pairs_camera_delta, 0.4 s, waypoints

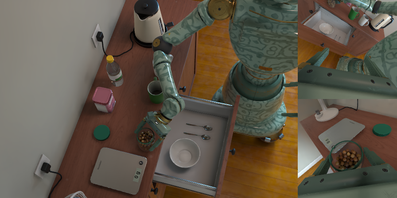R -19 179 1622, -59 73 34, -62 -68 39, 97. L 549 4 1480, -66 4 75, 13 -98 17, 110. Camera 1808, -9 -44 -89

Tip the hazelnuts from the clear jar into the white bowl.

R: position x=+0 y=+0 z=+0 grip=-6 | L: position x=+0 y=+0 z=+0
